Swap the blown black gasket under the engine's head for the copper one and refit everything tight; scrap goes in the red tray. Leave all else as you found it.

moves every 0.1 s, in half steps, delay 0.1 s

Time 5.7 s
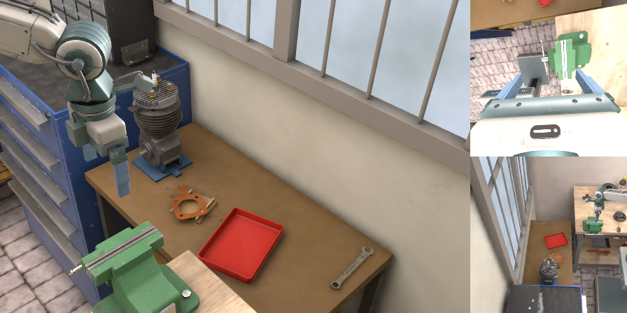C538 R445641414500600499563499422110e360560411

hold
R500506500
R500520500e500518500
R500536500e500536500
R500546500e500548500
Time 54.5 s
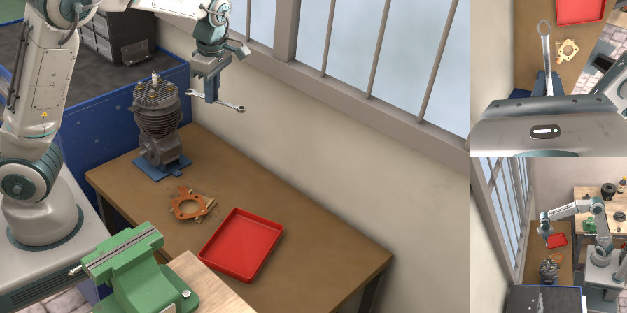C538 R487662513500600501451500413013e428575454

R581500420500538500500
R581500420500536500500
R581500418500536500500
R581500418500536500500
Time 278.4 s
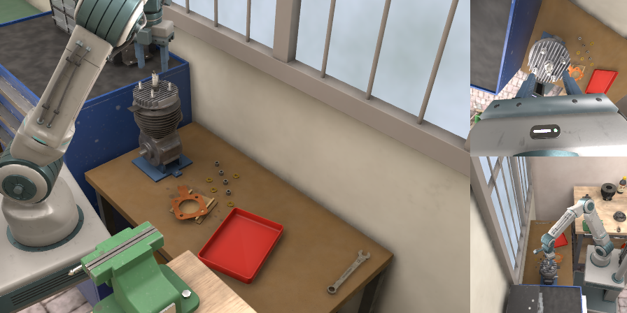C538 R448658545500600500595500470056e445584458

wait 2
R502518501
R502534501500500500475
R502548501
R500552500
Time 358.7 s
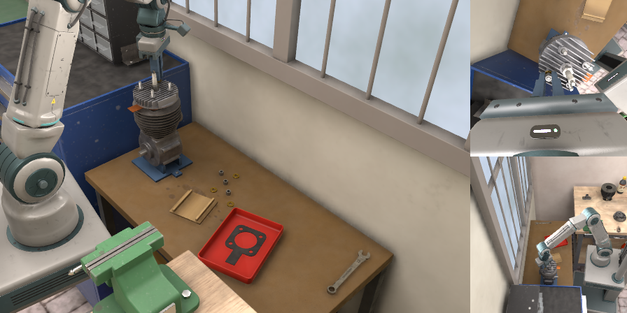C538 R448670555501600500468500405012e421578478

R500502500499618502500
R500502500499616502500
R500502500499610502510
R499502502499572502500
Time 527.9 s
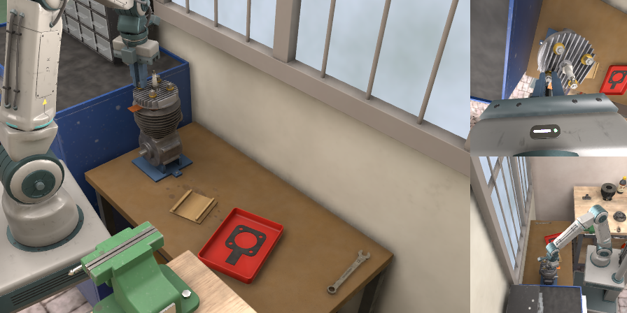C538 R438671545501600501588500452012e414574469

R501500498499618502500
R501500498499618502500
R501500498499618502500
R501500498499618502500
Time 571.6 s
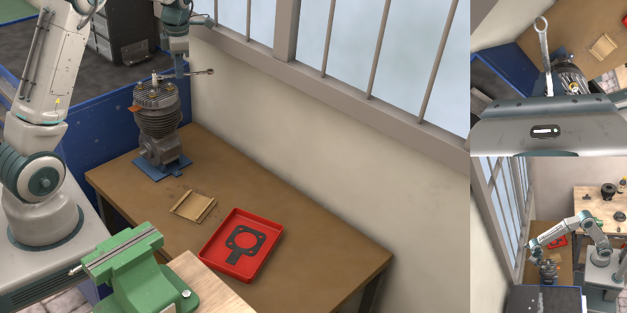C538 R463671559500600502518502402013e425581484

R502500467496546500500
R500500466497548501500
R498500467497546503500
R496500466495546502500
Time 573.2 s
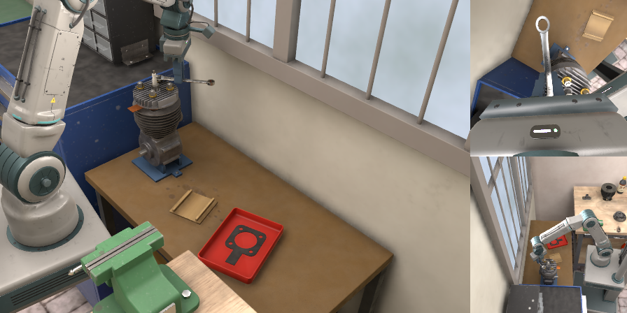C538 R463671553500600500485500401013e422580482

R515498499
R519500501
R520500504500496500500
R513500511500484500500
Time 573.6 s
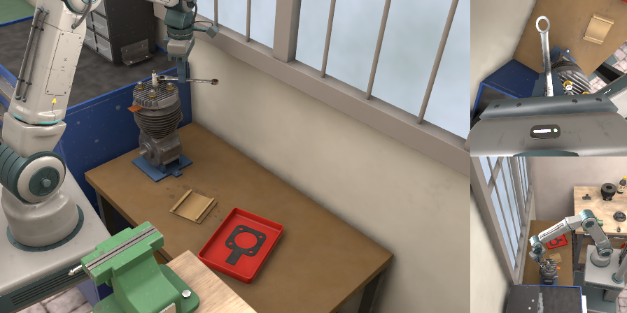C538 R466671553500600500485500401013e423580483

R505498521500470500500
R496498526500462500500
R495498528500460500500
R494500526500460500500e518512509
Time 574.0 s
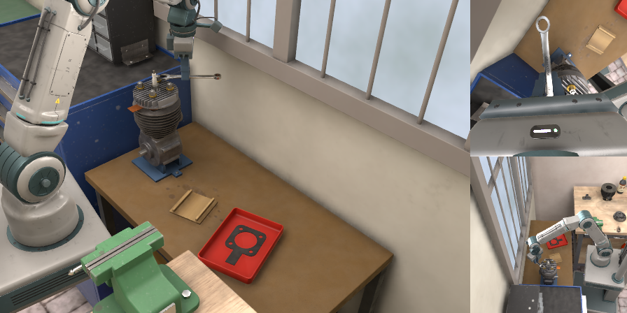C538 R467671558500600500506500400013e426582485

R492500525500460500500
R491500524502460501500
R488498525502460501500
R487498523501460498500
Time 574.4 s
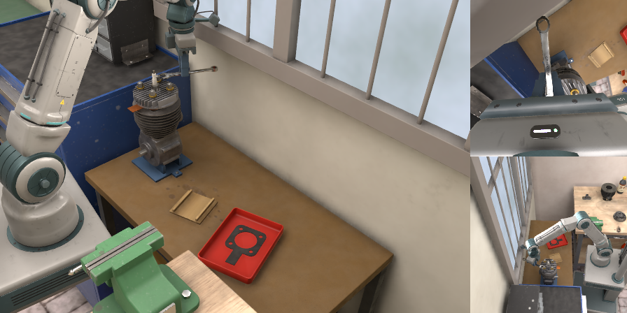C538 R466671563500600500534500406013e429584487

R485500522501460498500
R483500521500460500500
R484498519500460500500
R482498519500460500500
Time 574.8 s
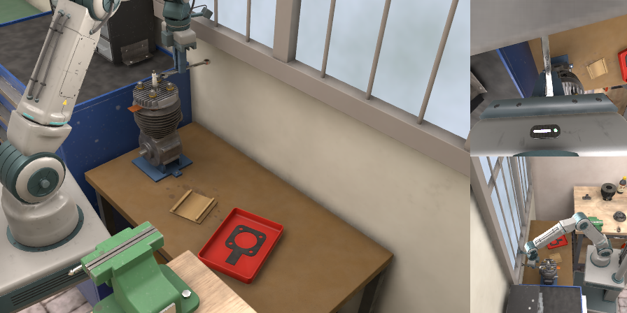C538 R463671568500600500559500420013e430586489

R478498517500460500500
R476500517500460500500
R477500515500460500500
R476498512502460501500
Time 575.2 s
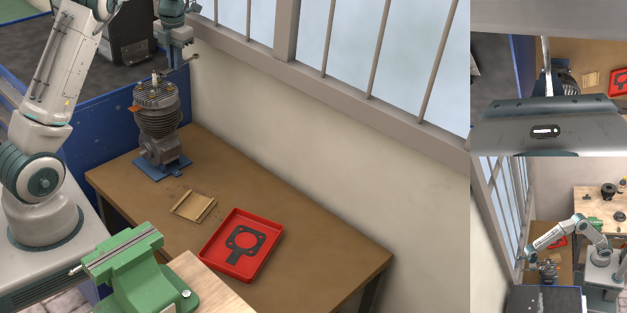C538 R459671571500600500577500437013e431587491

R477498510502460501500
R476498508500460500500
R474500507500460500500
R473500504500460500500
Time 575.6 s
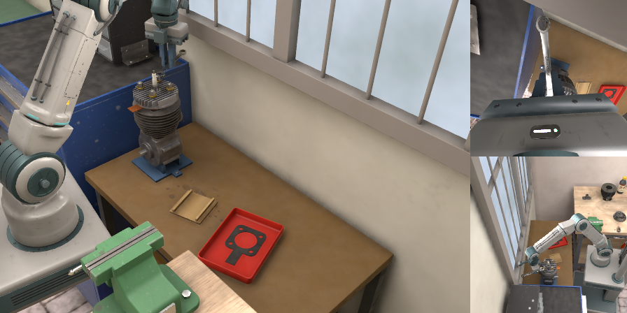C538 R453670573500600500594500465013e431587492

R473500502500462500500
R474498501500462500500
R474498501500460500500
R473498498500460500500
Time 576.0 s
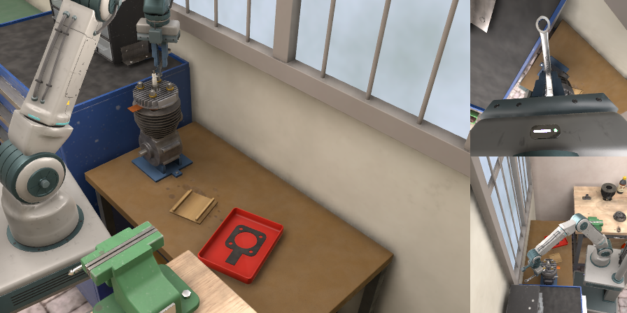C538 R448671574500600500600500492013e430587491

R474498494500460500500
R474498494502460501500
R475498492502460501500
R474500490500460500500
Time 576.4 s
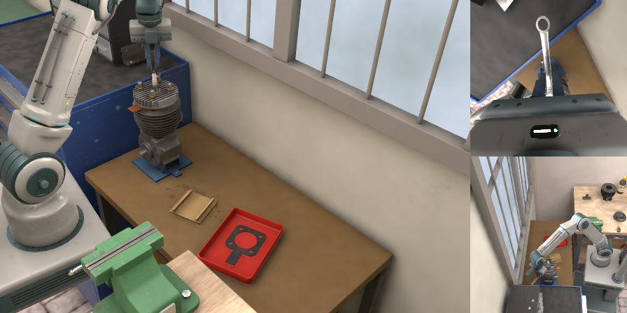C538 R442670573500600500598500521013e430586490

R475500488500460500500
R477500487500460500500
R478498485500460500500
R479498483500460500500
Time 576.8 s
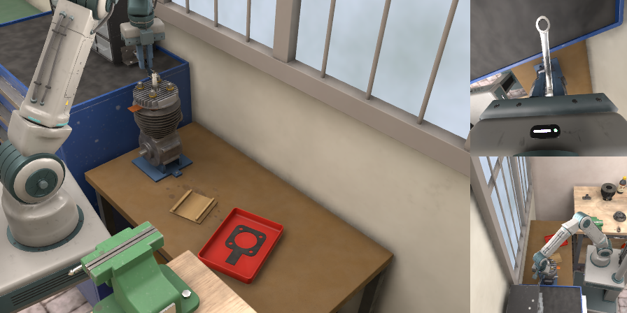C538 R438670571500600500588500548013e429585488

R479498481500462500500e503492482
R482500480500462500500
R483500478502460501500
R483500478502460501500
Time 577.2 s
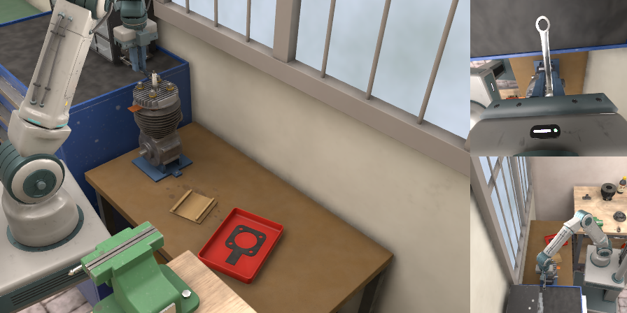C538 R434670567500600500571500570013e429583484

R485498477500460500500
R488498476500460500500
R490500475500460500500
R491498473500460500500
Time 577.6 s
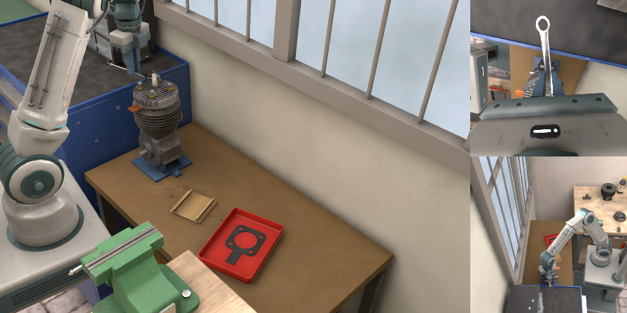C538 R431670563500600500551500586013e429581480

R493498474500460500500
R495500474500460500500
R497500475500464500500
R498498484500476500500
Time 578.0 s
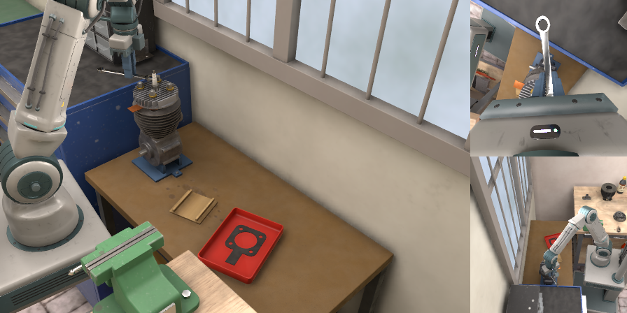C538 R429670557500600500522500598013e428579476

R498498493
hold
hold
R502500501
R506500502
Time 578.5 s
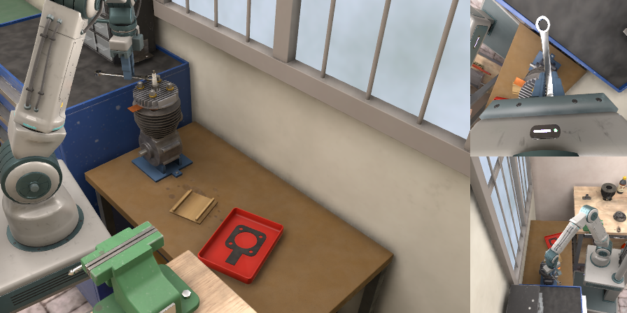C538 R429670556500600500515500599013e428579474

R507500503
R510502502
R513504501
R514502501
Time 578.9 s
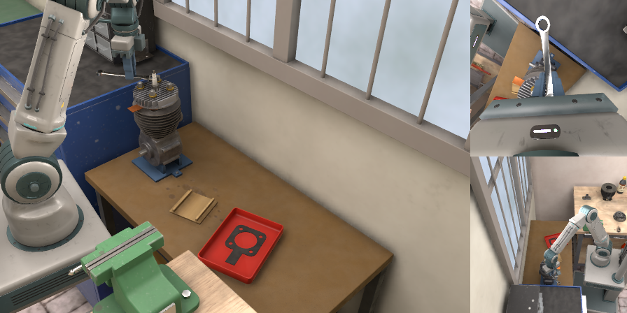C538 R430670556500600500515500599013e428579474

R514502501
R511500500
R508500501
R504498500
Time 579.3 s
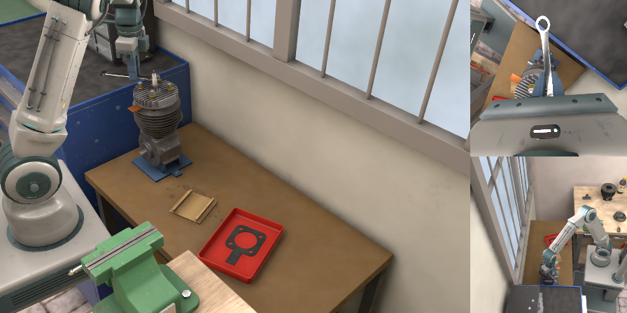C538 R432671556500600500515500599013e430580475

hold
hold
hold
hold
R501500503500508500500
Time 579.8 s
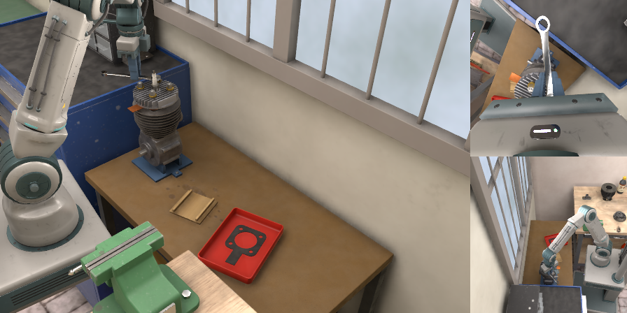C538 R433671557500600500515500599013e430580475

R501500509500518500500
R503500514500528500500
R506500517500534500500
R508498523502542501500
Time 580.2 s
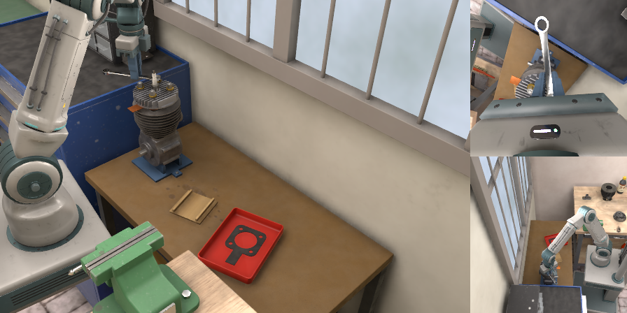C538 R433671558500600499525501597013e430580476

R512498530503548499500
R514498531503548499500
R516498530504548500500
R518498531505548498500
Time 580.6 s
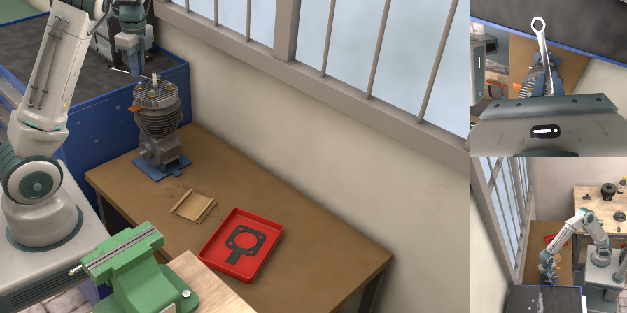C538 R434671561500600497548503588014e430582480

R522498532505548498500
R524498531505548498500
R527498530505546498500
R530498529505546498500
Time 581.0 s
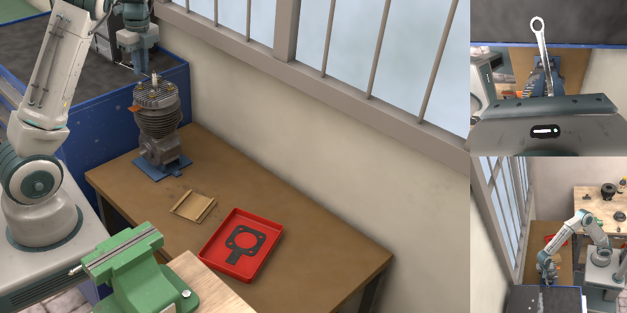C538 R436671564499600497569503573014e430583483

R532498528505546498500
R537498525506546496500
R540498524506544496500
R542498523506544496500
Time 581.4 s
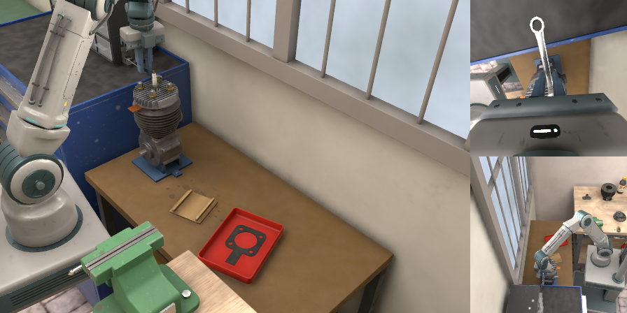C538 R438671566498600497584503555014e430584485

R546498520506544496500
R548498519505544493500
R550498515505544493500
R551498513505538493500
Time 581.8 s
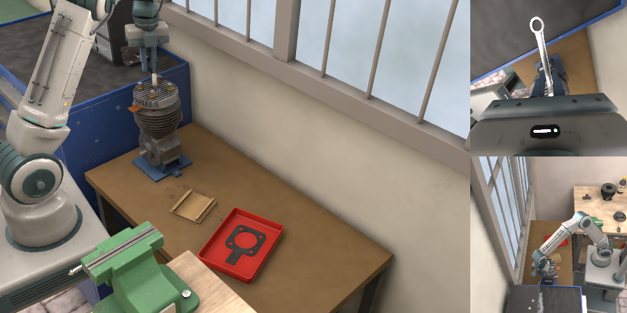C538 R441671568497600498594503535014e430585487

R548498510505530493500
R544498509505522493500
hold
R540498507
